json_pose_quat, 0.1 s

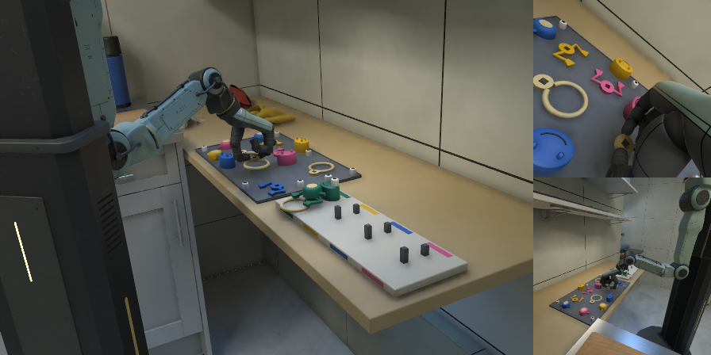R 485 -175 32, 0 2 -100, 68 -73 -1, 10, tips 23 35 128, 24 77 130, 8 53 84, -13 49 75. Base. Camera -778 -619 493, 89 29 -36, 28 -96 -8
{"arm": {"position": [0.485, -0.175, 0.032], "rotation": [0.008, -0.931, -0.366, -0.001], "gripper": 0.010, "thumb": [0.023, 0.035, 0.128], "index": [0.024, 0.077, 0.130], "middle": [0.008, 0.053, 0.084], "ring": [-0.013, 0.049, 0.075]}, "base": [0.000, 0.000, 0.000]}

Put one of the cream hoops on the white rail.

{"arm": {"position": [0.457, -0.200, 0.058], "rotation": [0.008, -0.950, -0.311, -0.001], "gripper": 0.000, "thumb": [0.023, 0.042, 0.126], "index": [0.025, 0.070, 0.128], "middle": [0.008, 0.053, 0.080], "ring": [-0.013, 0.049, 0.072]}}
